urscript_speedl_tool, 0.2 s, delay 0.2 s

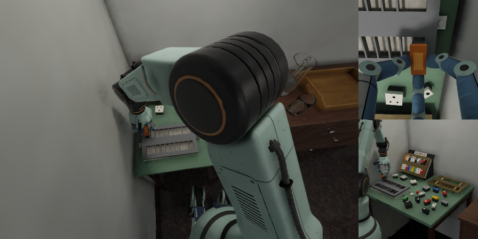R -154 582 291, 1 100 -4, -93 2 37, 20, tips 0 -18 146, 16 9 146, -14 8 145. Base. Camera 666, 0 87 50, 100 0 0

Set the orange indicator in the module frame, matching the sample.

speedl(in_tool([0.000, 0.000, 0.000, 0.00, 0.00, 0.00]), a=5)
rq_move(245)
set_thumb([0.000, 0.000, 0.000])
set_index([0.000, 0.000, 0.000])
set_middle([0.000, 0.000, 0.000])
set_base([0.000, 0.000, 0.00])
